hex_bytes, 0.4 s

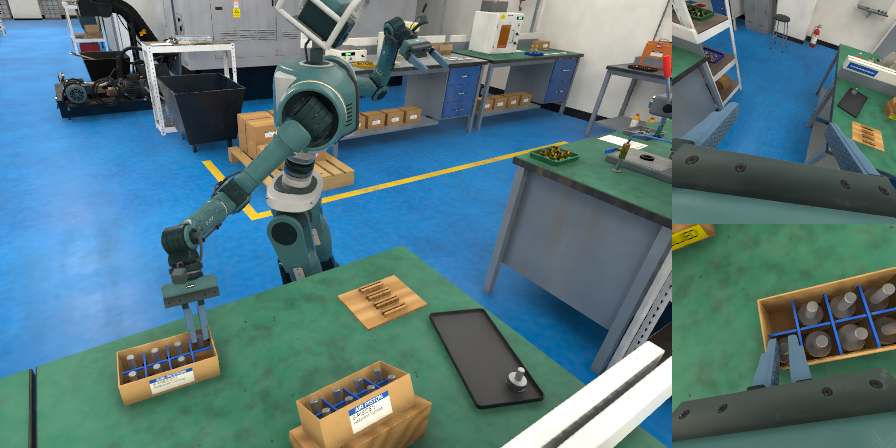R -263 666 648, 24 81 -53, -90 -1 -44, 13. L 339 239 1465, 62 48 -62, -72 4 -69, 110. Base. Camera 726, 2 51 86, 100 -4 0

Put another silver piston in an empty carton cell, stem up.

7EE7FB81C800800800FFF800800800800800800000800800800
